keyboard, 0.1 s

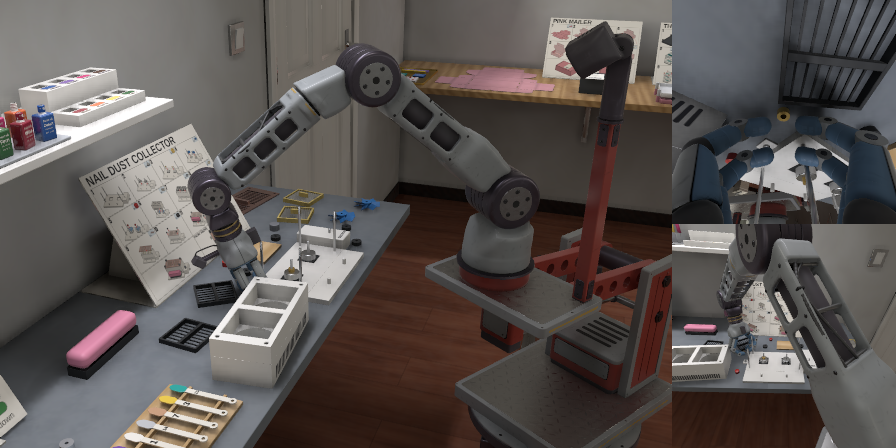R -170 734 1317, 30 95 13, -41 0 91, 23, tips 18 -20 130, 18 19 130, -18 19 130, -18 -19 130. Base. Camera 1530, 0 40 92, 100 0 0

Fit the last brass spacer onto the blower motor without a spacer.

> f3
